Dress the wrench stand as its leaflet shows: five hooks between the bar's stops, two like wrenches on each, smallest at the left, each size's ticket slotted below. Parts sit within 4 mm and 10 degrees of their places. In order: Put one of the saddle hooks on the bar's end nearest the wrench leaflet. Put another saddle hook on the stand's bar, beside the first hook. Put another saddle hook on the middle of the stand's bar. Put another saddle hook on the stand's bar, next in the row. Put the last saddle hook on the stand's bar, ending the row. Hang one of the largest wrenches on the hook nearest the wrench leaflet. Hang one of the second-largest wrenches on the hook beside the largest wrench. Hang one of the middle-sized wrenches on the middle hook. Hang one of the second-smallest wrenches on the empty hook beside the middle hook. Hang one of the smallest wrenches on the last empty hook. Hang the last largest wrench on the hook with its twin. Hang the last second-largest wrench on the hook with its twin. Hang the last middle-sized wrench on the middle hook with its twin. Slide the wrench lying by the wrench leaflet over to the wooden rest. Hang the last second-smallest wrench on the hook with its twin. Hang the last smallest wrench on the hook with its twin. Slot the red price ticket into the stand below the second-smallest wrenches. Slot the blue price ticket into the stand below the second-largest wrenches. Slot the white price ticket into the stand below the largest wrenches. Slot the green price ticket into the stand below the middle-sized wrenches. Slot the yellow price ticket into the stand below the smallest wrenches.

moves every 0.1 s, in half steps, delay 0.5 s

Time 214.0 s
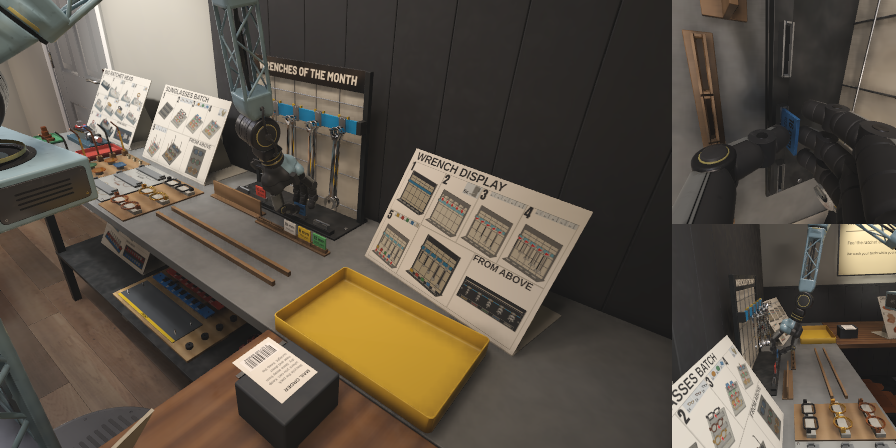C529 R476634513529589535558455568009t500491674i530527679m500524679r470527679e440461461

hold
R500482498
R495464495
R483452478
R473456457498500500500
R478476434
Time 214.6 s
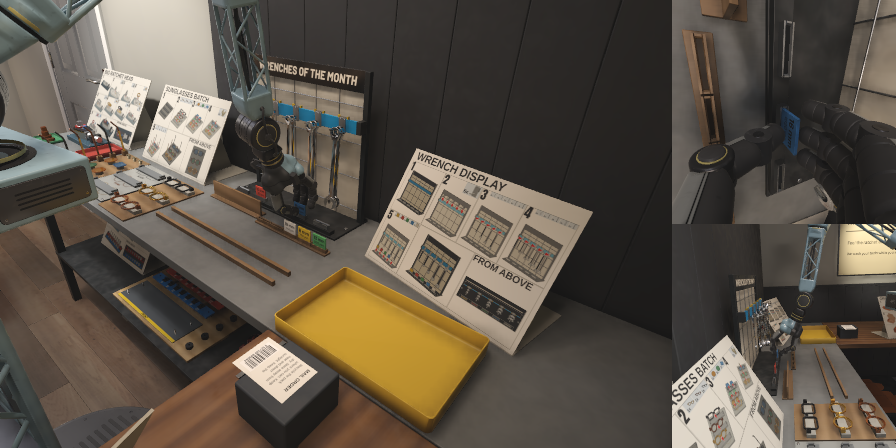C529 R476634513529589535558455568014t500489675i530527679m500526679r470527679e440461461

R486498419496500502500
R496514422
R503516439496500502500
R500512468
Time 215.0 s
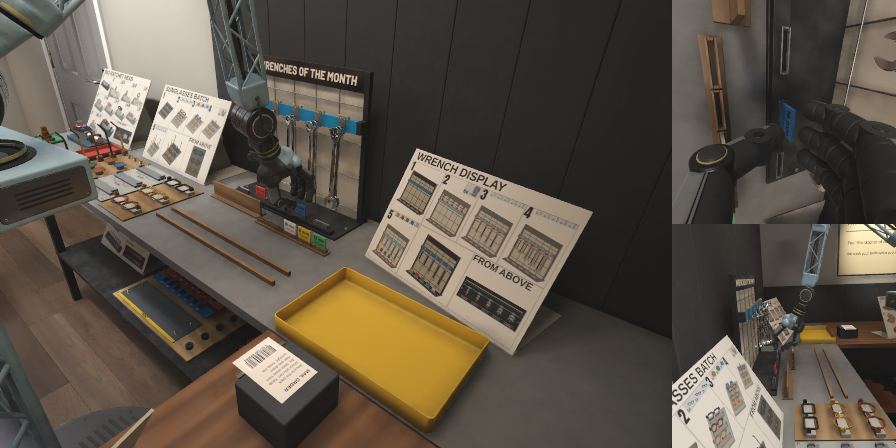C529 R473625509529589535558455568014t500489675i530527679m500526679r470527679e435453456

R499504490
hold
hold
R502524500
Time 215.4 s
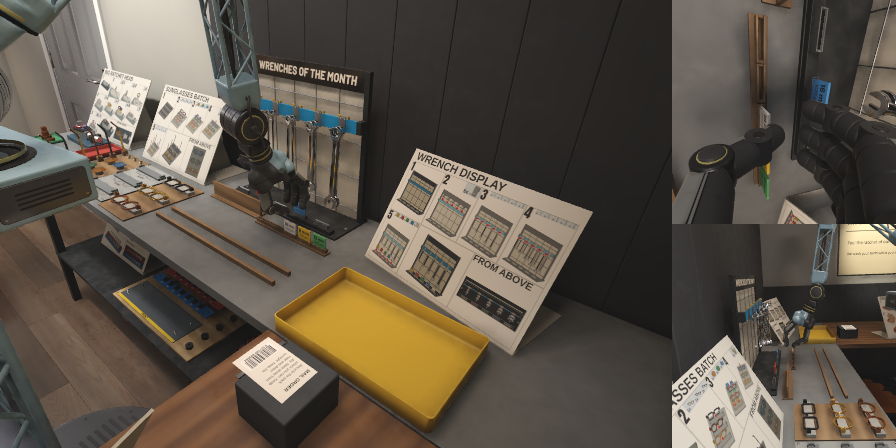C529 R471627493528590533558457569014t500489675i530527679m500526679r470527679e438452447

R502548500
R502556500
R500542500
R498522498
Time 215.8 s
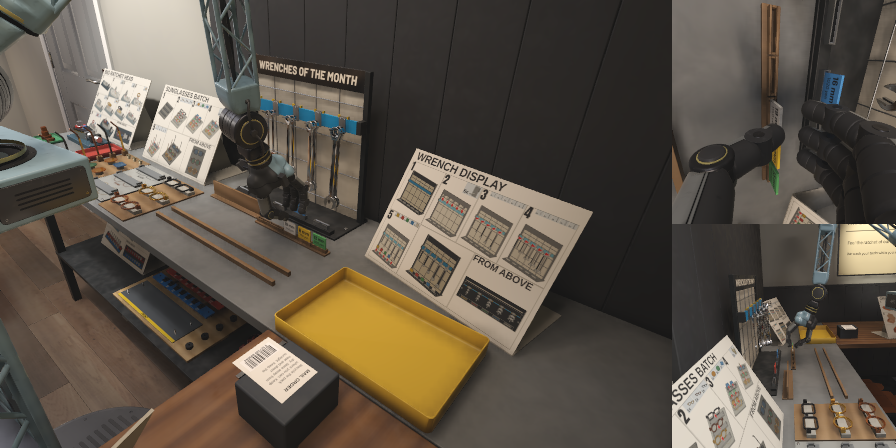C529 R471627492527590533558457569014t500489675i530527679m500526679r470527679e439452447

hold
hold
hold
Rt500511495m500497501
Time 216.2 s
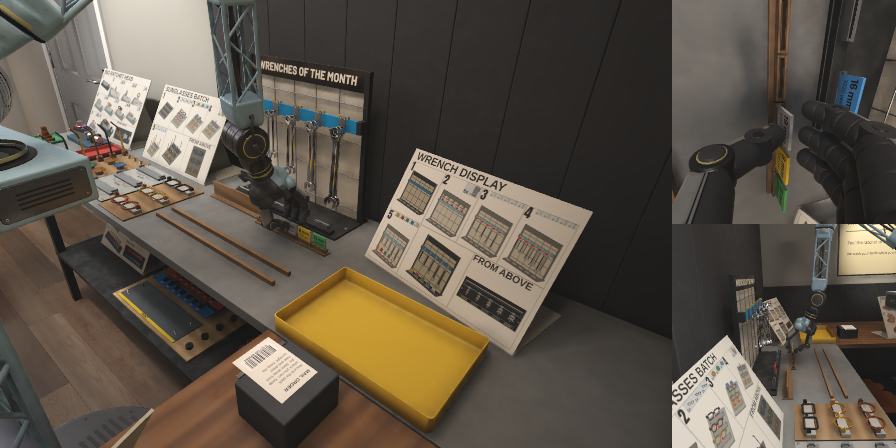C529 R472637492527591532558458569014t500489675i530527679m500526679r470527679e445460451

hold
Rt500510495
Rt500505497m500495500
Rm500495499
Rt500502498m500494499
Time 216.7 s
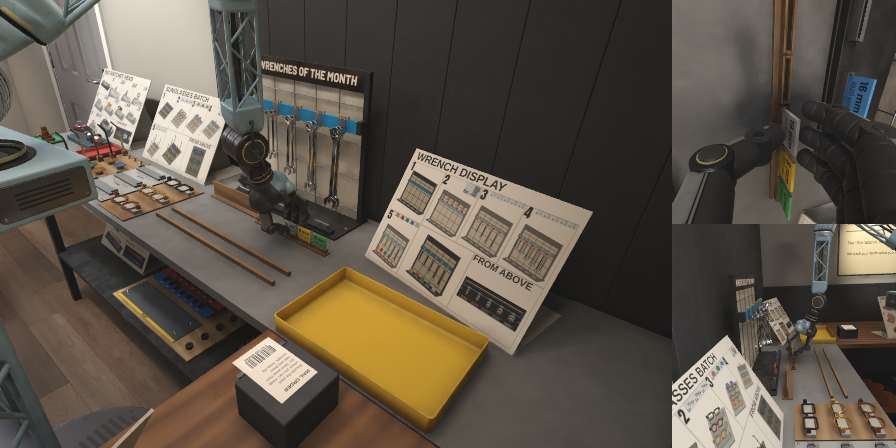C529 R471638492527591532558457569011t500491674i530527679m500526679r470527679e445461451

Rm500494498
Rt500503498
hold
hold
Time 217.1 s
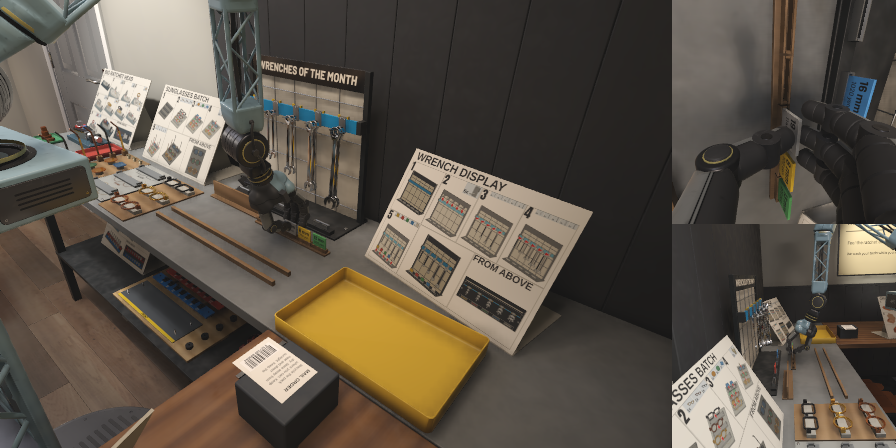C529 R471638492527591532558457569000t500499670i530527679m500522680r470527679e445461451

R500474500t500504499
R504446501
R519430506
R540436511
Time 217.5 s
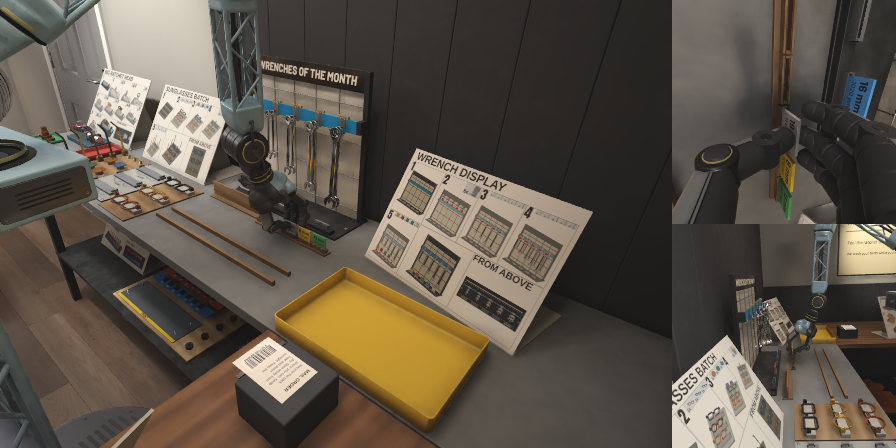C529 R471638492527591532558457569000t500499669i530527679m500521679r470527679e445461451

R573462521
R594490527
R580522528
R551538522
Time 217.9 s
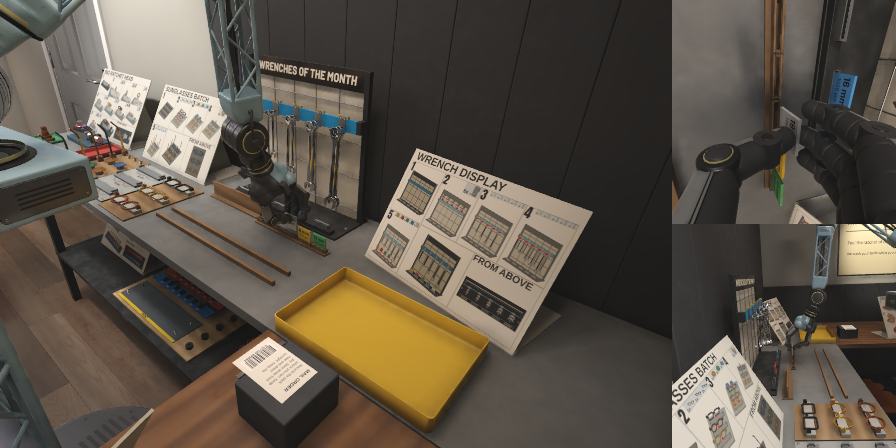C529 R473629492528590533558457569000t500500670i530527679m500522679r470527679e440454447

R520530514500500500500
hold
hold
R500500498
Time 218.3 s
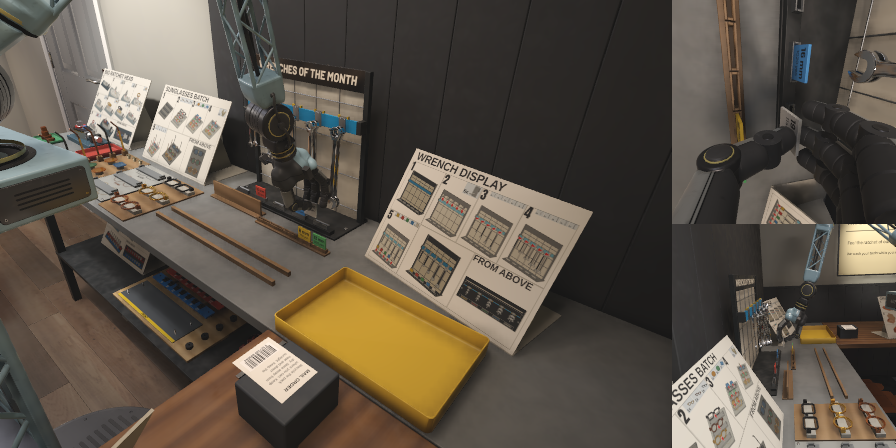C529 R489625497527591532558458569000t500500670i530527679m500522679r470527679e443455443

R500504500
R502510502
R502516504
R502520504
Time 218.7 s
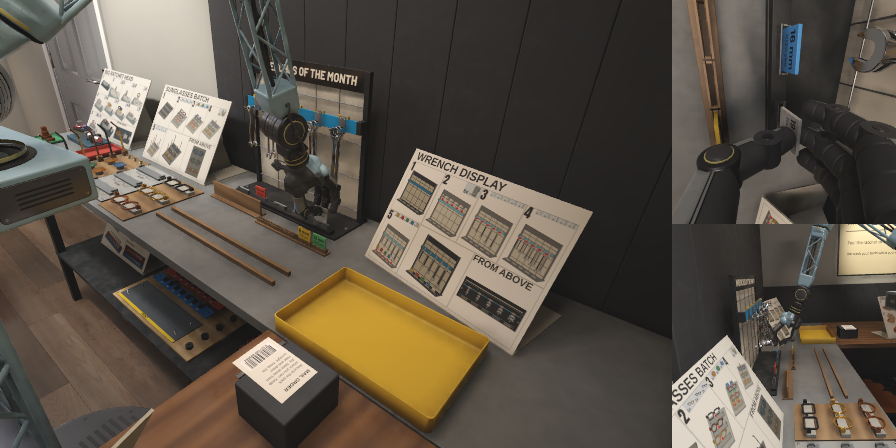C529 R492629499527591532559458569000t500500670i530527679m500522679r470527679e446459445

R500518502
R500512500
hold
hold
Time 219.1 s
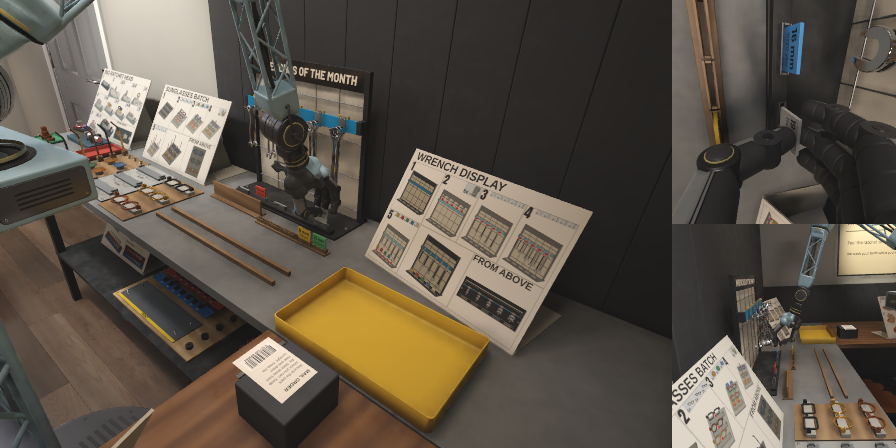C529 R492631499527591532558458569000t500500670i530527679m500522679r470527679e447460445

hold
Rt500490505m500503500
Rm500503499
Rt500490505
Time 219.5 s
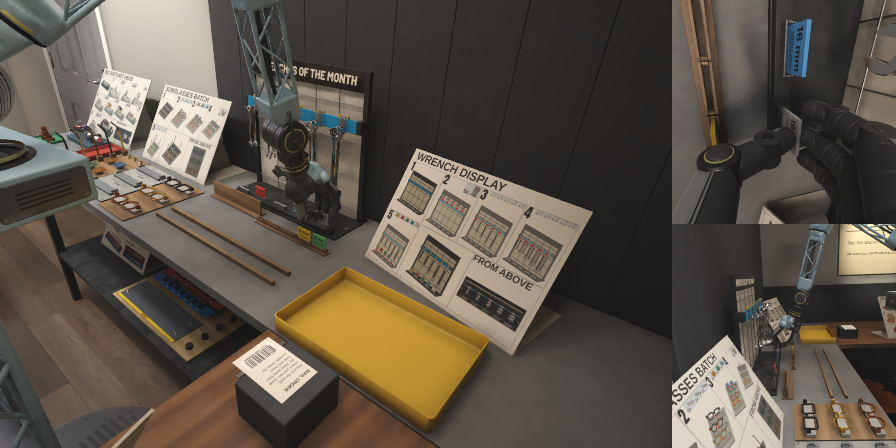C529 R492634499527591532558458569000t500500670i530527679m500522679r470527679e449463447

Rt500492504m500503500
Rt500496501m500503500
Rt500499500m500502500
hold
hold
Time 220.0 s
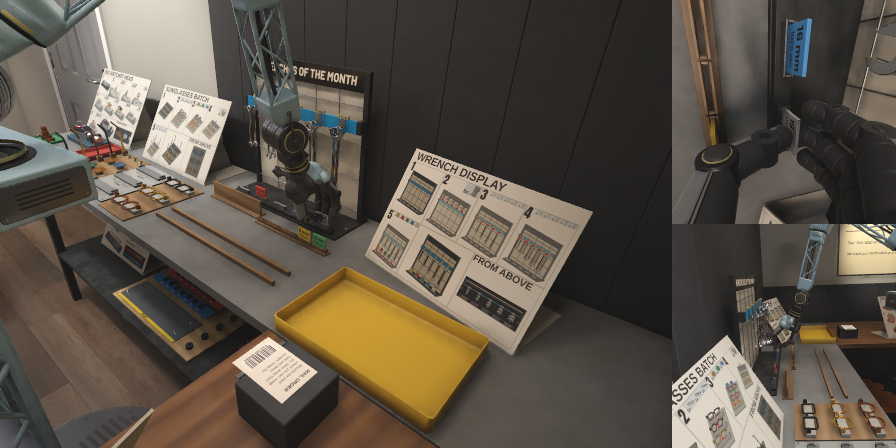C529 R492634499527591532558458569007t500493674i530527679m500524679r470527679e449463447

hold
R498480498
R495458493
R482448470
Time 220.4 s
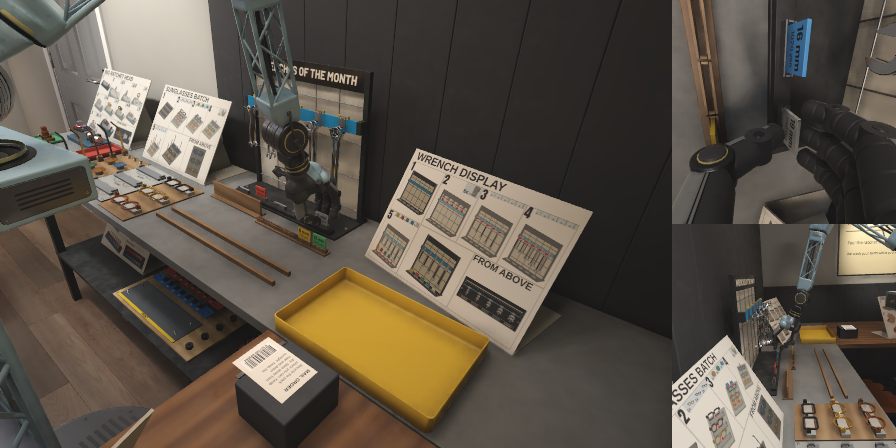C529 R492634499527591532558458569014t500489675i530527679m500526679r470527679e449463447

R473456445m500500499
R486480421
R507504410
R520518415
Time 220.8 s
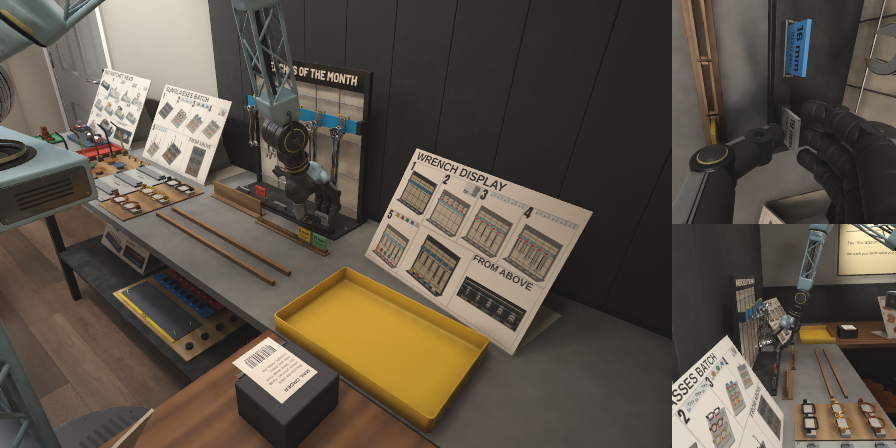C529 R492631499527591532558458569014t500489675i530527679m500527679r470527679e446459445

R520516431
R509508461
hold
R500502500
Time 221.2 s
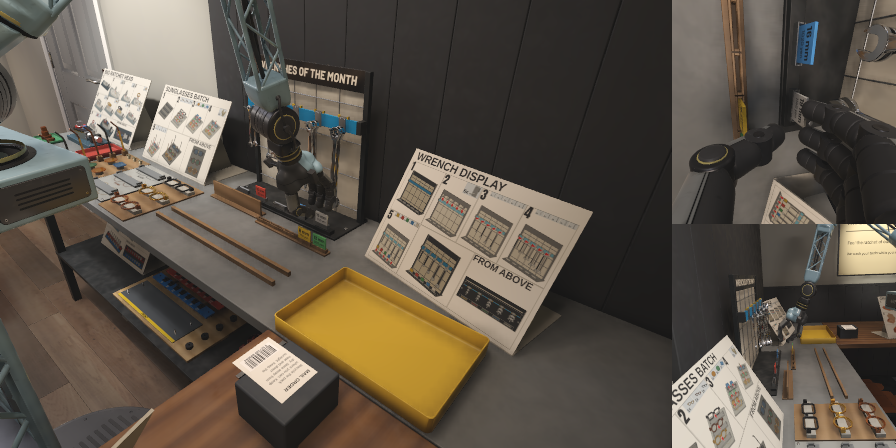C529 R489624487528591532558458569014t500489675i530527679m500526678r470527679e445453433

hold
R500504498
R502524500
R502546500
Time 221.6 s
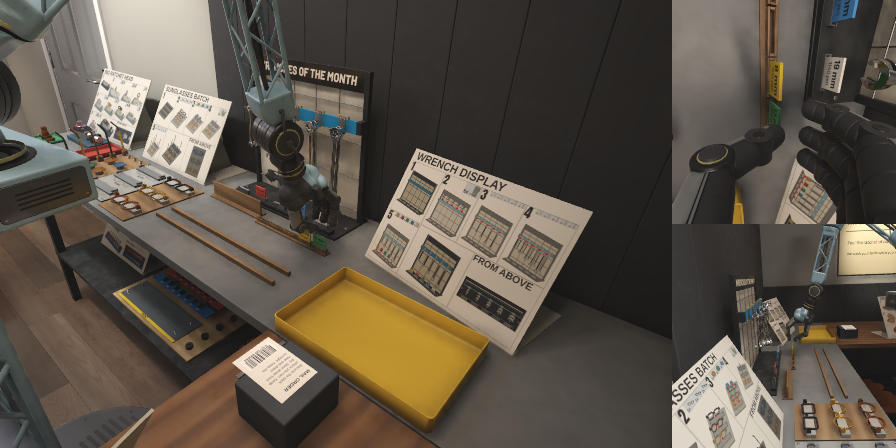C529 R492627475527591532558458569014t500489675i530527679m500526678r470527679e449455424

R502552500
R500542500502500498500
R500522500e515522504
Re506508499
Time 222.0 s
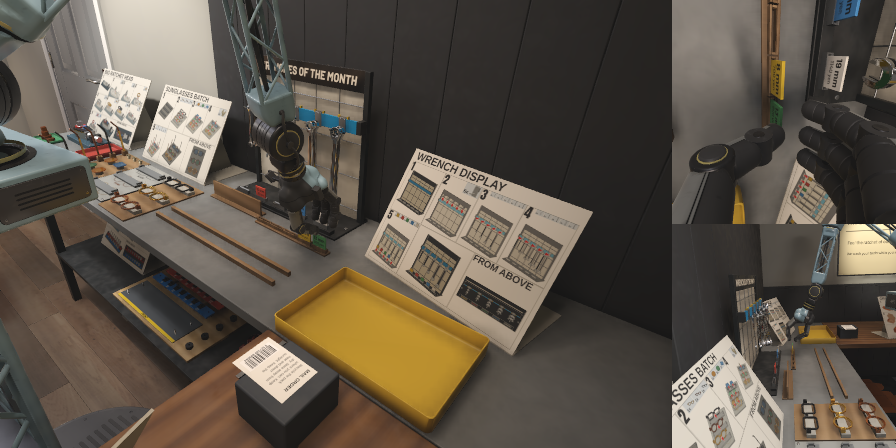C529 R492628475527591532558458569014t500489675i530527679m500526678r470527679e450457424

hold
hold
Rt500510495m500497501
Rt500511495
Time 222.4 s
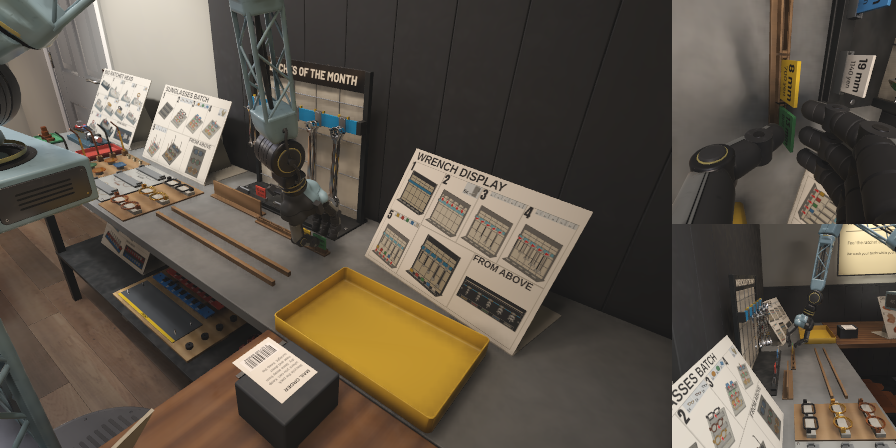C529 R492637475527590533558457569014t500489675i530527679m500526678r470527679e456464427

Rt500510495
Rt500505497m500497501
Rt500503498m500497501
Rt500503497
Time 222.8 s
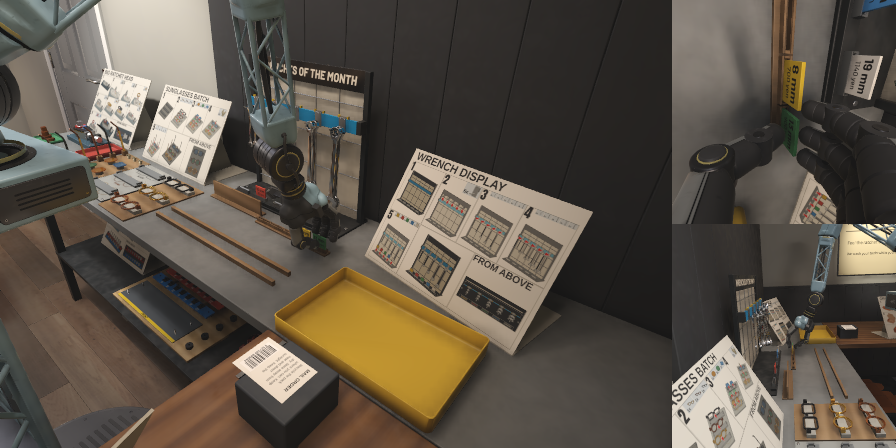C529 R492638475528590533558457569012t500491674i530527679m500526678r470527679e456464427

Rm500496500
Rm500495499
hold
Rt500500501
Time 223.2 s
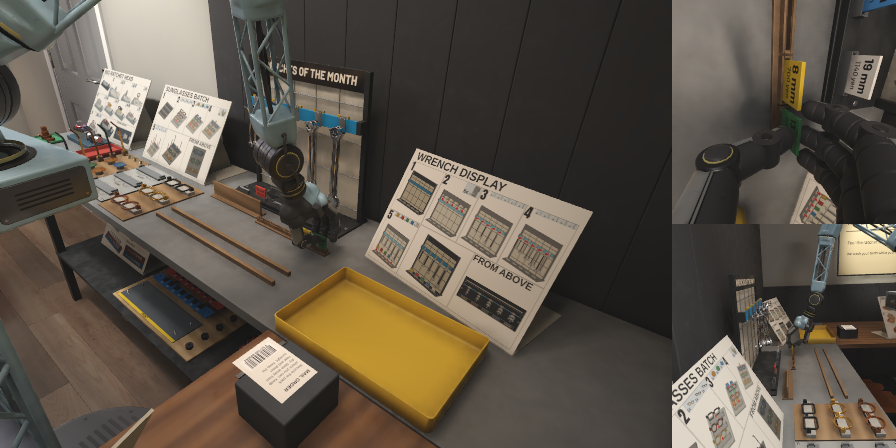C529 R492638475528590533558457569001t500499670i530527679m500523680r470527679e456464427

hold
Rt500500501
R498496500
R498478500
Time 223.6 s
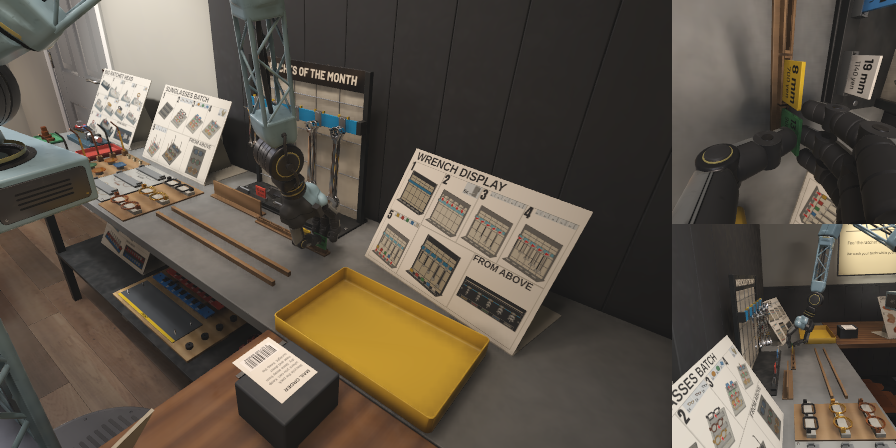C529 R492638475528590533558457569000t500501668i530527679m500522680r470527679e456464427

R498454502
R493438511
R483436524
R464456551
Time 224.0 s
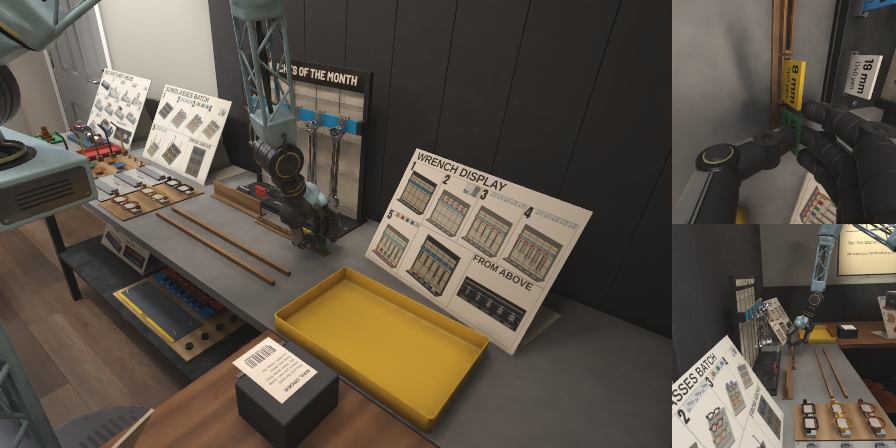C529 R492637475528590533558457569000t500500669i530527679m500522680r470527679e456464427

R449480573
R440496586
R441498590
R440498586498500500500
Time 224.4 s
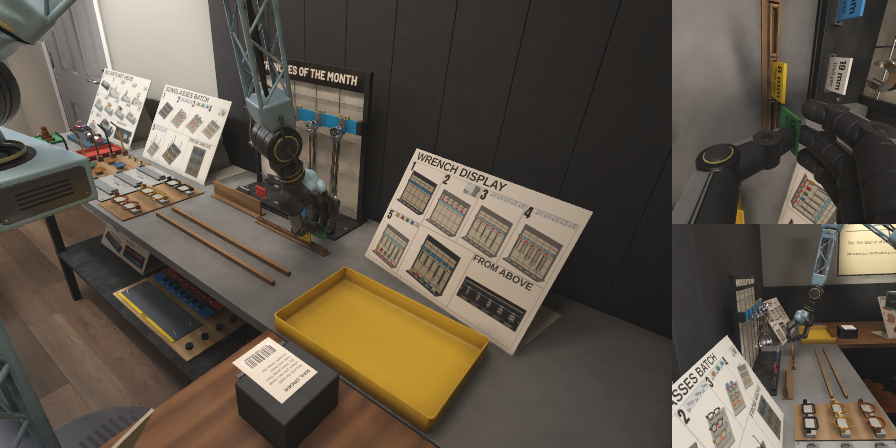C529 R491626477528590533558457569000t500500669i530527679m500522680r470527679e448454426

R438498586
R438500588
R440500586
R440502586
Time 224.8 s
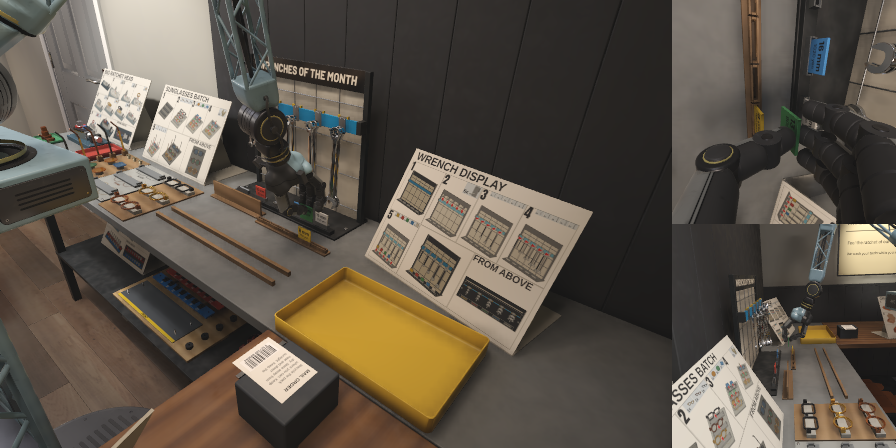C529 R479624494528590533558457569000t500500669i530527679m500522680r470527679e440451443

R446508581
R465524563
R487538540
R498530518
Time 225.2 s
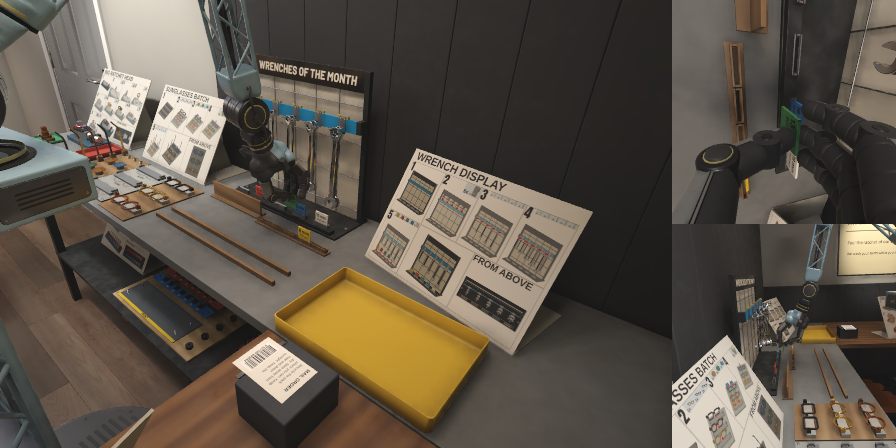C529 R467623512527591532558458569000t500500669i530527679m500522680r470527679e428451461

hold
hold
hold
R502510500
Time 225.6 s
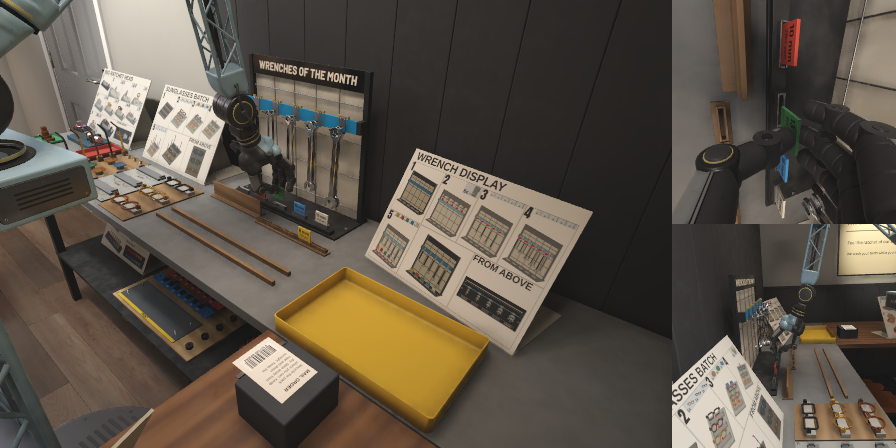C529 R459628526527591532558458570000t500500669i530527679m500522680r470527679e421455475

R500518500502500502500
R500520500
R502518500
hold
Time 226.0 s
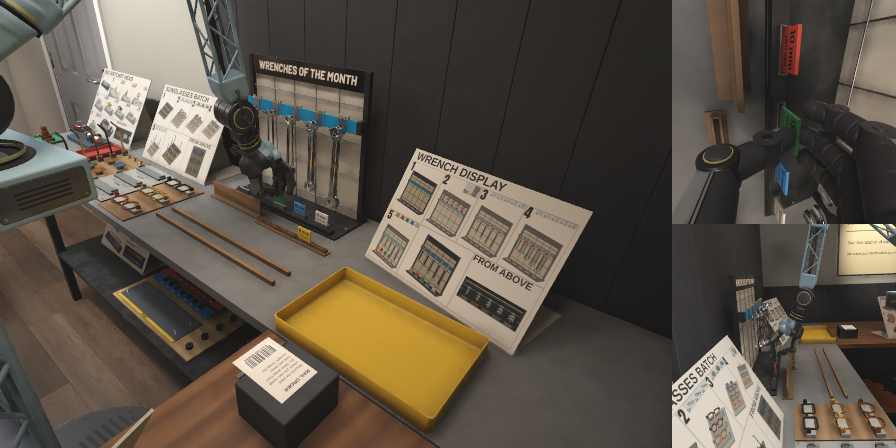C529 R459629526527591532558458569000t500500669i530527679m500522680r470527679e422456476

R498504500
hold
hold
Rt500489505m500503500
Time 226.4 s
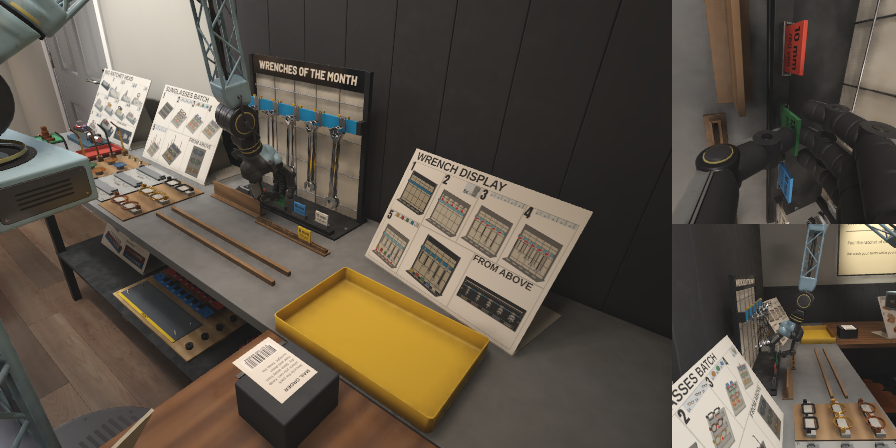C529 R460633526527591533559457569000t500500670i530527679m500522680r470527679e425459477

Rm500504500
Rt500489505
Rt500492503m500502499
Rt500497501m500502499
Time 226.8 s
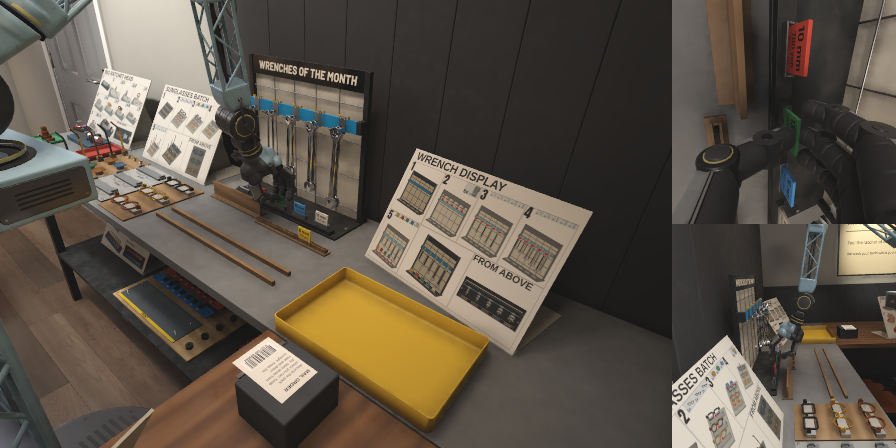C529 R459634526527590533559457569000t500500670i530527679m500522680r470527679e425460477

Rt500500501
Rt500502500m500501499
hold
hold
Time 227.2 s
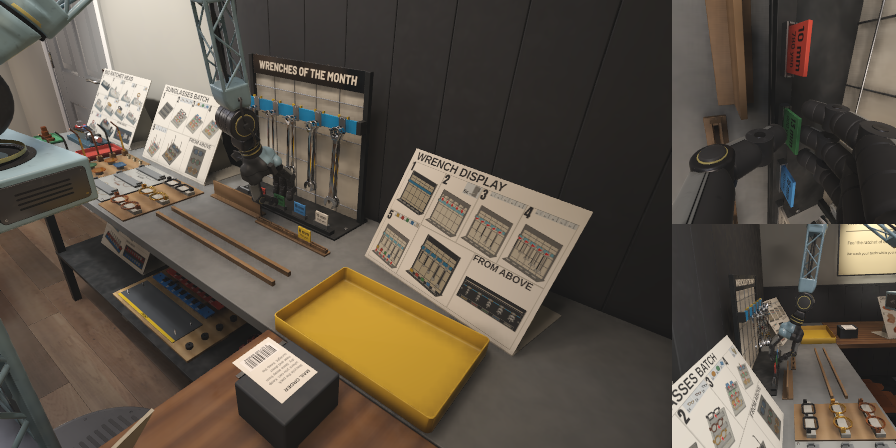C529 R459634526527590533559457569013t500488675i530527679m500525680r470527679e425460477

R498478498
R495456493
R484446466
R482456438
R510476420
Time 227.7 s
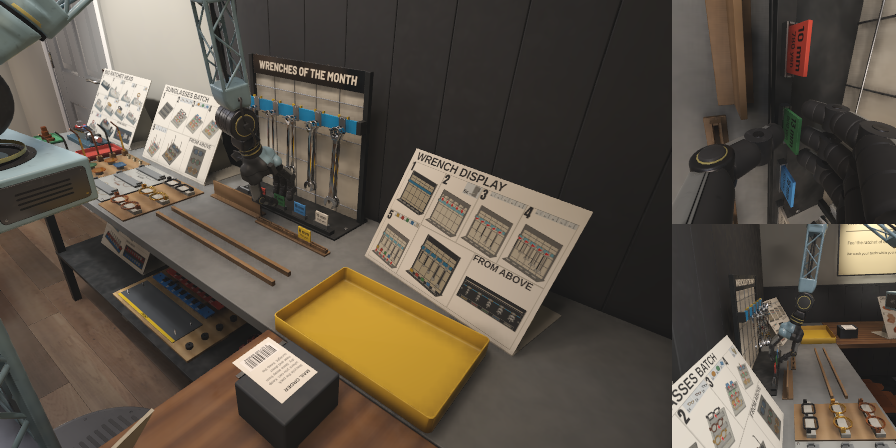C529 R459634526527590533559457569014t500489675i530527679m500526678r470527679e425460477

R547498411
R567512409
R572512411e572510415
R569510409498500500500e566512411
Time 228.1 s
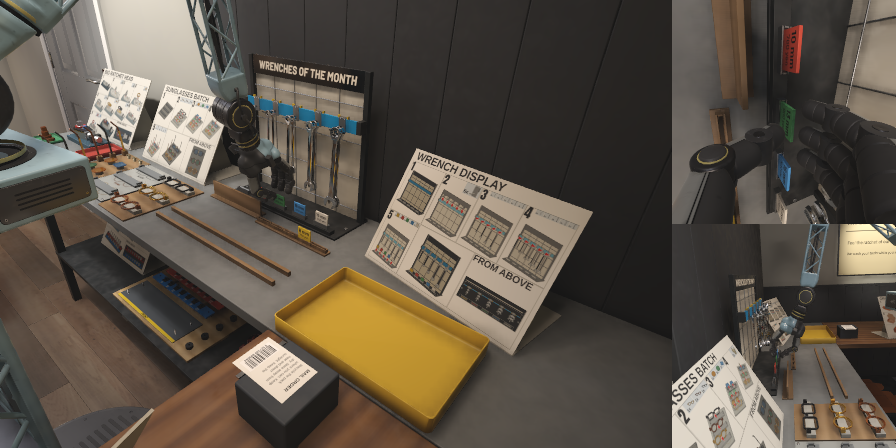C529 R457625522527590533558457569014t500489675i530527679m500526678r470527679e422451470

R568510413
R561510422
R549508438
R526504465
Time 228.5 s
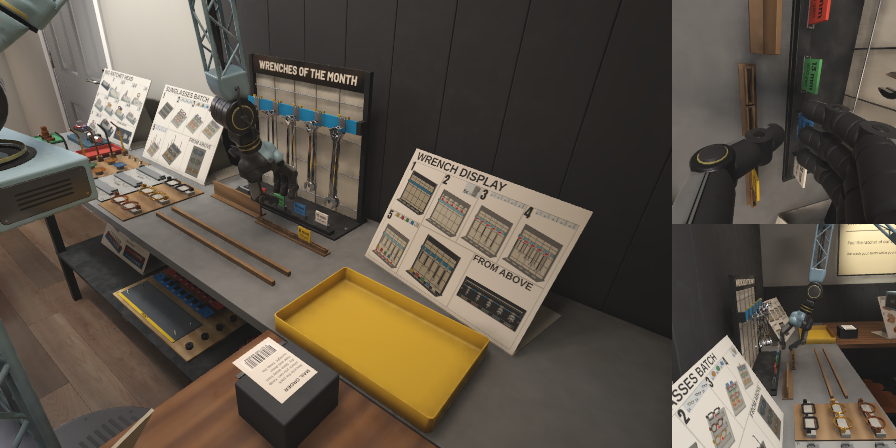C529 R466625504527590533558457569014t500489675i530527679m500526678r470527679e434451454

R509502489
R500500500
hold
R500504500
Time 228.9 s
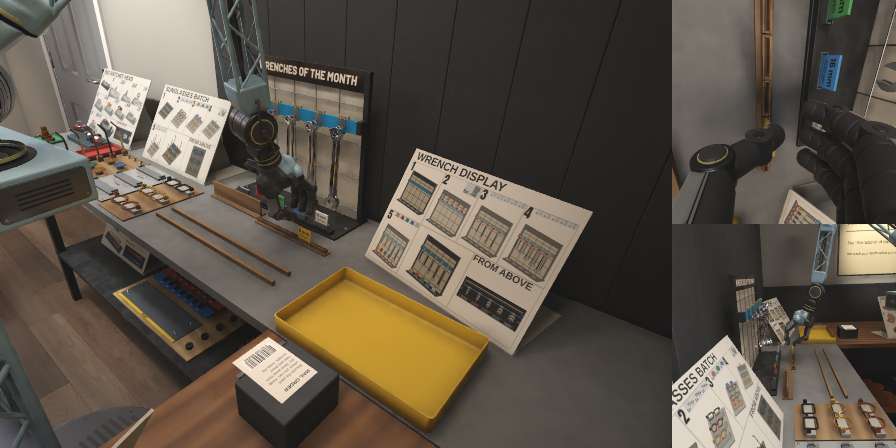C529 R479627486527591532558458569014t500489675i530527679m500526678r470527679e444453437

R500524500502500498500
R498544500
R500550500
R500542500
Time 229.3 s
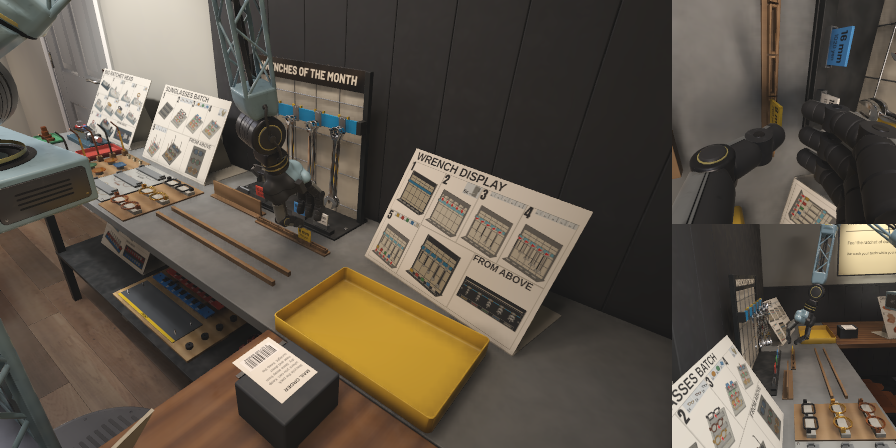C529 R482627483527591532558458569014t500489675i530527679m500526678r470527679e445453435

R500524500
hold
hold
hold
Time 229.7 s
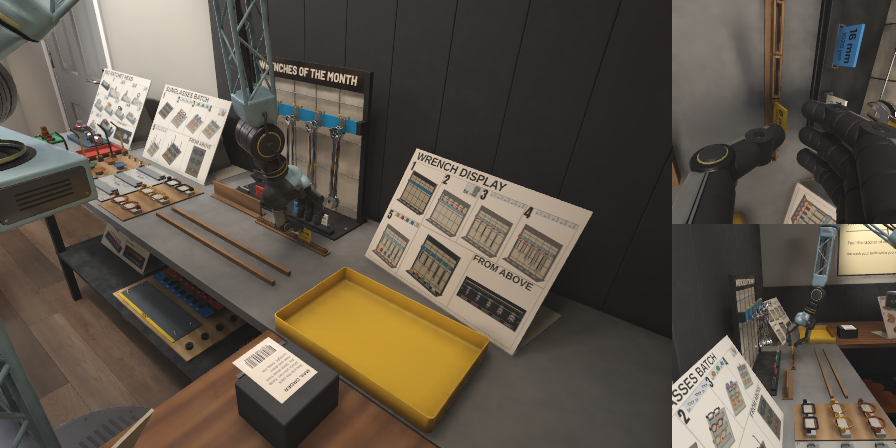C529 R481633483528590533558457569014t500489675i530527679m500526678r470527679e449460438

Rt500510495m500497501
hold
Rt500509495
Rt500505496m500496500
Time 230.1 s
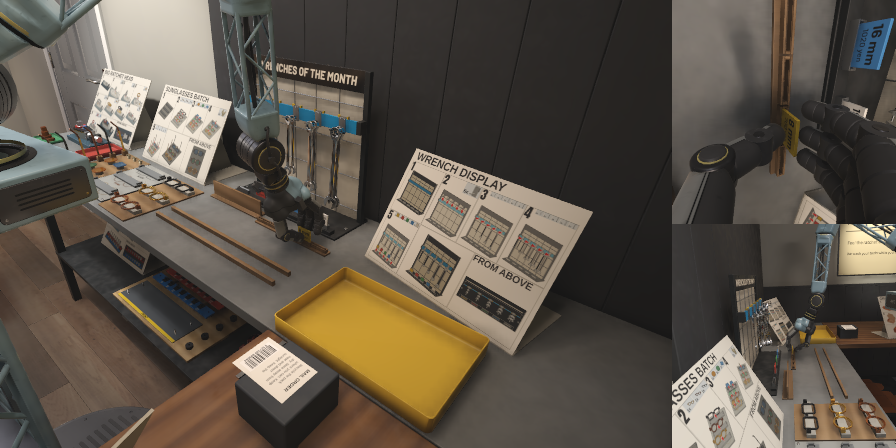C529 R482638483528590533558457569014t500489675i530527679m500526678r470527679e451462439

Rt500503498m500496500
Rm500495499
Rt500502499m500495499
Rt500503499
hold
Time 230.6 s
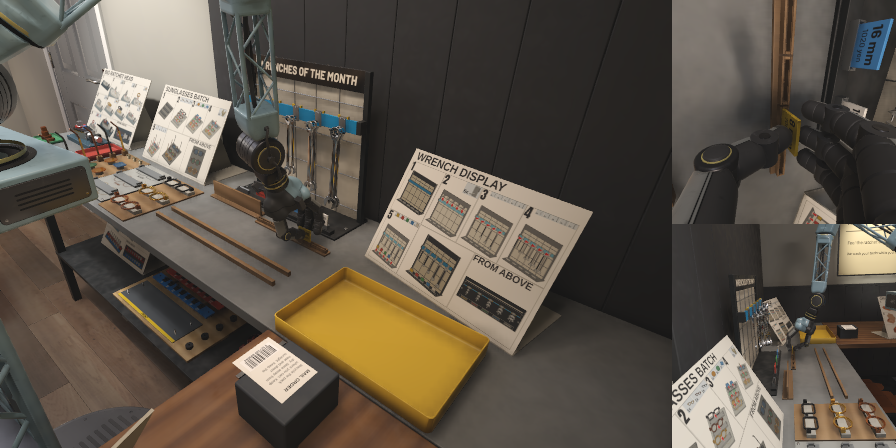C529 R482638483528590533558457569002t500498671i530527679m500524679r470527679e451462439

Rt500504499
hold
hold
R500474500
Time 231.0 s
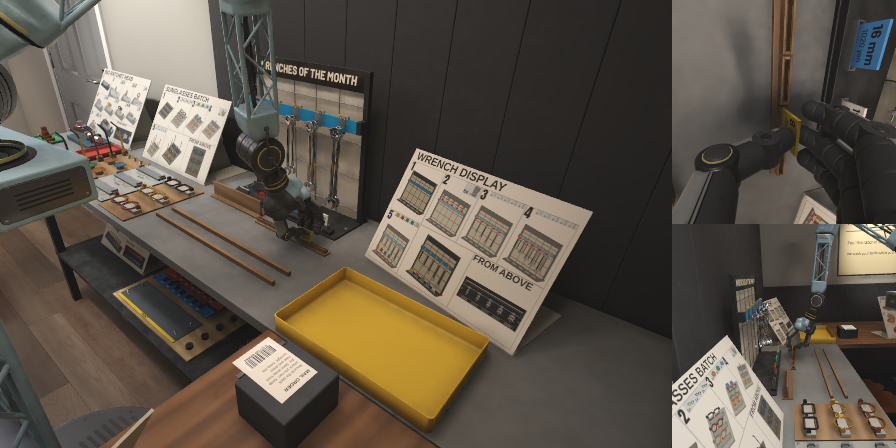C529 R482638483528590533558457569000t500499670i530527679m500522679r470527679e451462439

R498448502
R488432514
R475436527
R456460554
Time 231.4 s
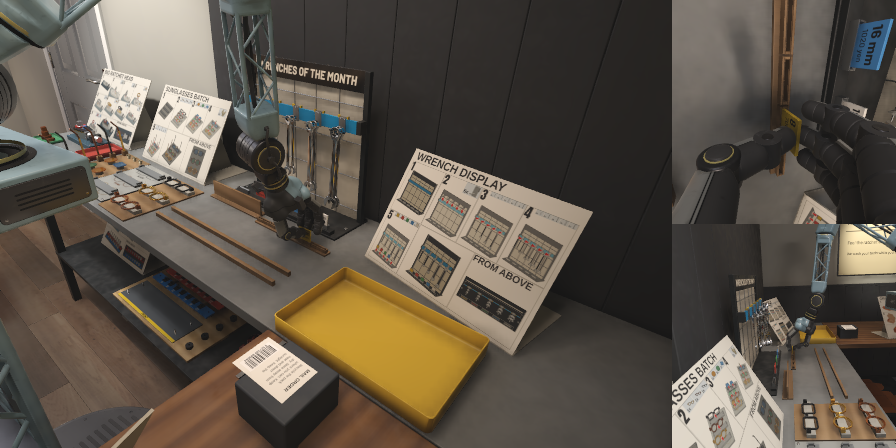C529 R482638483528590533558457569000t500501670i530527679m500522680r470527679e451462439

R439484576
R428498585
R428500585
R428498585
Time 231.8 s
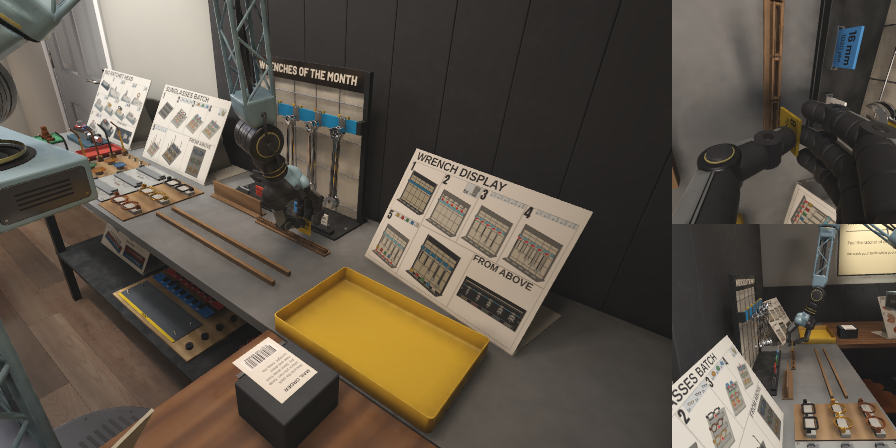C529 R480627485528590533558457569000t500501670i530527679m500522680r470527679e442452438

R428498585
R428498585
R428500584498500500500
R430500583
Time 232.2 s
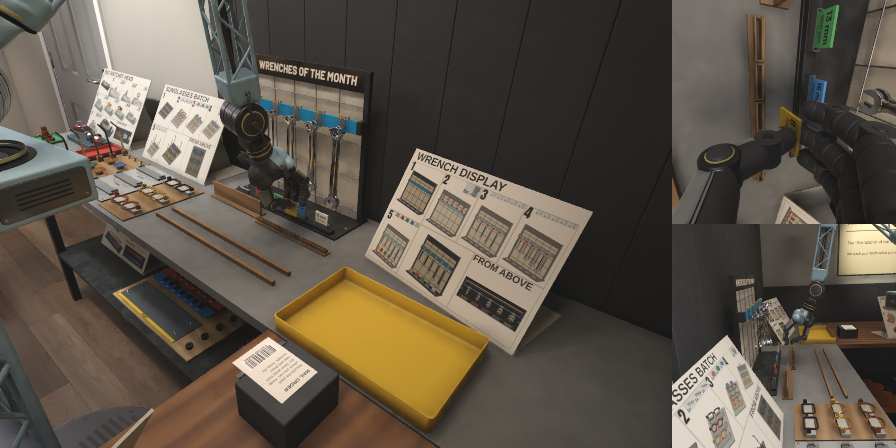C529 R468624501528590533558457569000t500501670i530527679m500522680r470527679e431449455

R430498585
R431498581
R431498581e424508556
R433502581
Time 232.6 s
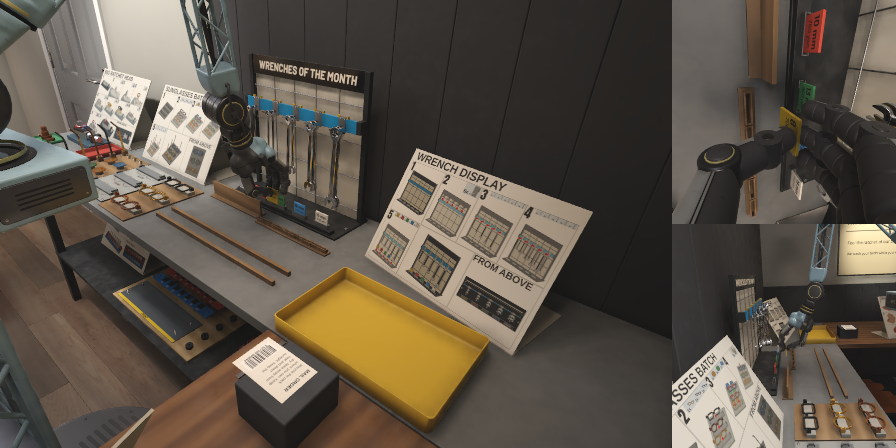C529 R453623519528590533558457569000t500501670i530527679m500522680r470527679e417449472

R435504581
R452520566
R476536547
R495536523
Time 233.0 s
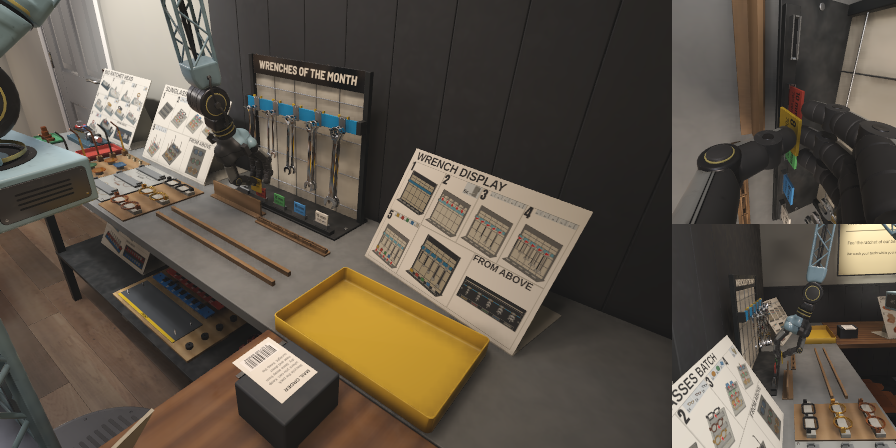C529 R438623536527591532558458569000t500501670i530527679m500522680r470527679e400450485

R501518508
hold
hold
hold
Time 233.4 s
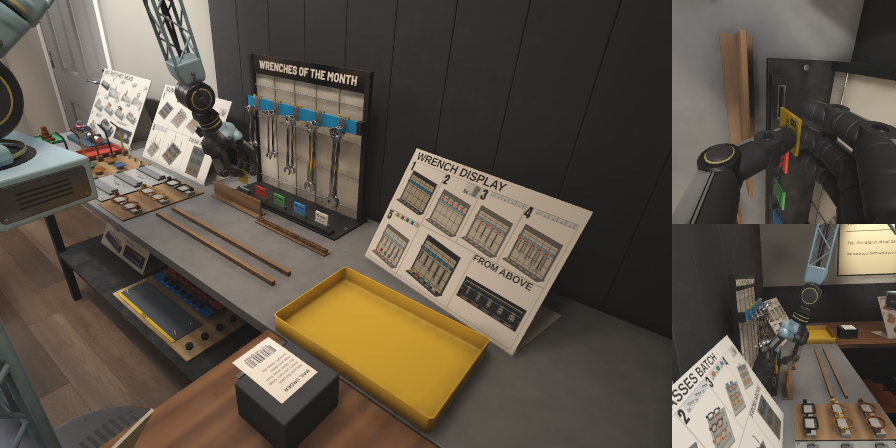C529 R427626552527591532558458569000t500501670i530527679m500522680r470527679e388456496

hold
R502508502502500500500
R502518502
R502524502
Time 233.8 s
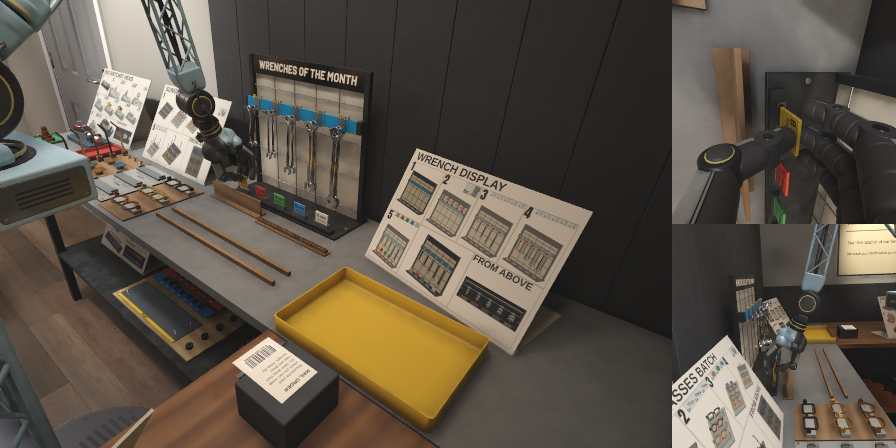C529 R426630554528591532558458569000t500501670i530527679m500522680r470527679e389458498

R500520502
R500510500
hold
hold
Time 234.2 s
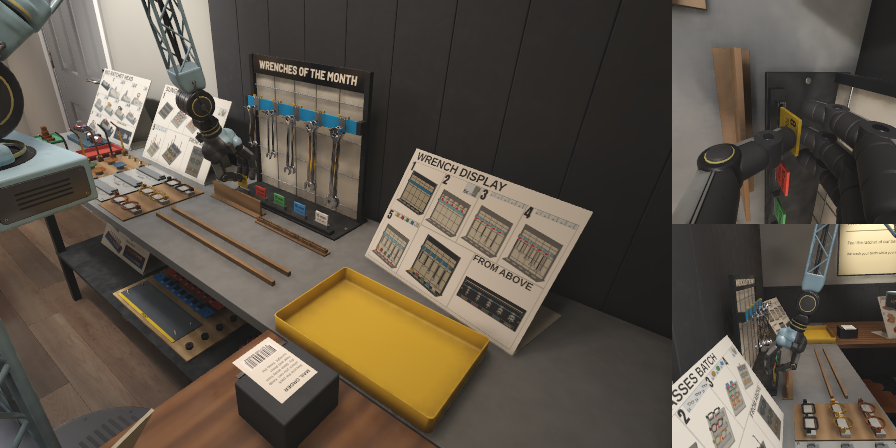C529 R427631554528590533558457569000t500501670i530527679m500522680r470527679e391459499

R500500500
Rt500490505m500503500
Rm500504500
Rt500490505
